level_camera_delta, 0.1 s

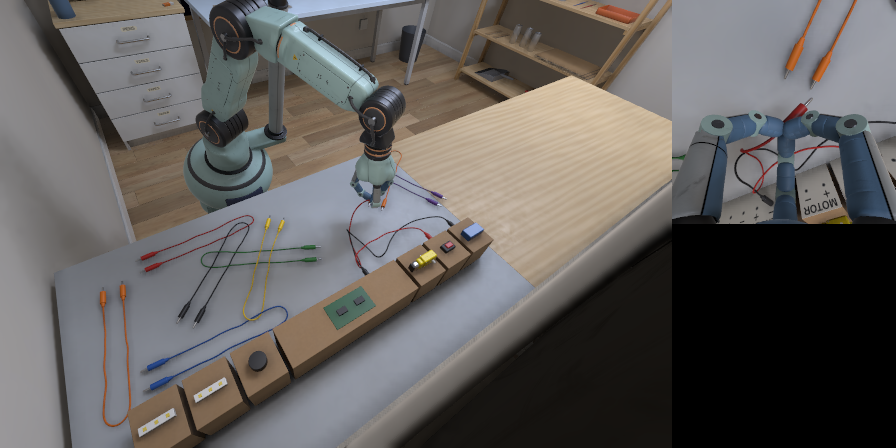R 126 572 547, 6 100 -2, 89 -6 -45, 1, tips 0 -8 133, 7 3 130, -6 6 134. Base. Camera 636, 5 78 63, 100 -6 0

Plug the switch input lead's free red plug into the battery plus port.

R526501496492536491499t500508495i495497497m510492492 B500500500
